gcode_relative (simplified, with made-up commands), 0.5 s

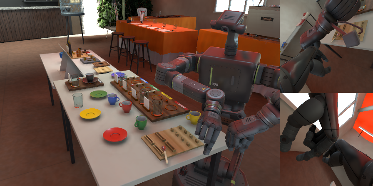R 702 108 164, 63 0 -78, 75 28 60, 0, tips 14 39 125, 18 50 125, 6 43 74, -10 40 65, -22 39 59. L 619 183 154, 0 0 -100, -36 93 -1, 8, tips 15 -30 125, 15 -63 126, 6 -44 74, -10 -40 66, -22 -39 60. Base. Camera 1307 240 622, -77 -50 -40, -55 83 1

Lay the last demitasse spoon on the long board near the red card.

T1 G91 G1 X-9.5 Y-70.6 Z-12.3 A13.4 B20.4 C-34.9 S0.6
